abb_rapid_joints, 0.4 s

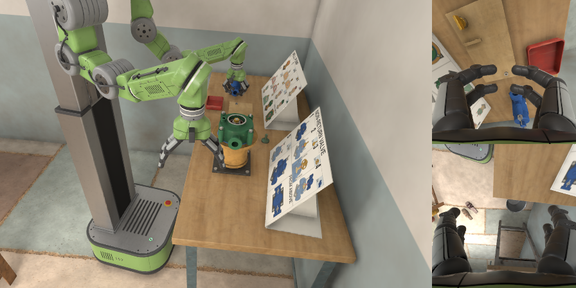R joints 24 -22 93 46 111 157 72, 445 -360 307, 0 -1 -100, 96 28 0, 126, tips 18 -82 142, 18 82 142, -18 82 142, -18 -82 142. L joints 28 -4 31 76 133 122 99, 443 415 114, 3 12 -99, -98 17 0, 22, tips 19 19 131, 18 -19 131, -18 -18 130, -18 19 130. Torso joints 826. Base. Camera 619 -922 836, -15 77 -62, 97 23 5
T_ROB_R: MoveAbsJ [23.7,-21.9,92.8,45.7,111.1,157.5,71.7], vmax, fine, tool0;
T_ROB_R: g_MoveTo 126.1;
T_ROB_R: Set_thumb [18.5,-82.2,142.0];
T_ROB_R: Set_index [18.4,82.0,141.8];
T_ROB_R: Set_middle [-18.4,82.3,142.1];
T_ROB_R: Set_ring [-18.4,-82.2,142.0];
T_ROB_L: MoveAbsJ [27.8,-4.5,31.3,76.0,132.6,121.6,99.4], vmax, fine, tool0;
T_ROB_L: g_MoveTo 21.6;
T_ROB_L: Set_thumb [18.6,18.7,130.6];
T_ROB_L: Set_index [18.4,-18.9,130.8];
T_ROB_L: Set_middle [-18.4,-18.2,130.3];
T_ROB_L: Set_ring [-18.4,18.8,130.4];
Set_torso [826.4];
Set_base [0.0,0.0,0.0];

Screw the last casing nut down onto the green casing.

T_ROB_R: Set_thumb [18.5,-82.7,141.5];
T_ROB_R: Set_index [18.4,81.7,141.8];
T_ROB_R: Set_middle [-18.4,82.2,142.2];
T_ROB_R: Set_ring [-18.4,-82.1,142.2];
T_ROB_L: MoveAbsJ [35.8,10.9,17.5,64.0,137.4,112.2,140.9], vmax, fine, tool0;
T_ROB_L: Set_thumb [18.6,18.8,130.6];
T_ROB_L: Set_index [18.4,-18.9,131.3];
T_ROB_L: Set_middle [-18.4,-18.3,130.2];
T_ROB_L: Set_ring [-18.4,18.9,130.3];
